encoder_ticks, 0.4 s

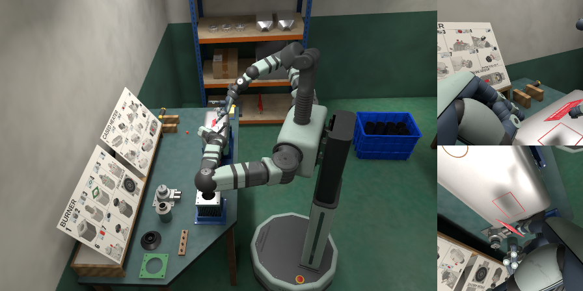R joints 137 57 49 124 24 -9 147, 511 -115 1084, 82 56 -11, -36 36 -86, 66, tips 12 -10 103, 17 100 99, 5 36 62, -8 34 55. L joints 97 41 76 123 15 39 -18, 508 -32 1028, 18 -79 -59, -97 -5 -23, 0, tips 18 -37 68, 14 -41 105, 5 -37 62, -8 -34 55. Torso joints 717. Base. Camera -80 1054 2060, 32 -66 -68, -92 -38 -7
3611,2694,2611,3457,2320,1944,3723,66,12,-10,103,17,100,99,5,36,62,-8,34,55,3157,2514,2913,3448,2215,2495,1839,0,18,-37,68,14,-41,105,5,-37,62,-8,-34,55,717,0,0,2048

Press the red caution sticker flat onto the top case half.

3611,2694,2611,3457,2320,1944,3723,66,12,-10,103,16,102,98,5,36,62,-8,34,55,3157,2515,2913,3448,2215,2495,1839,0,18,-37,68,14,-40,105,5,-37,62,-8,-34,55,717,0,0,2048
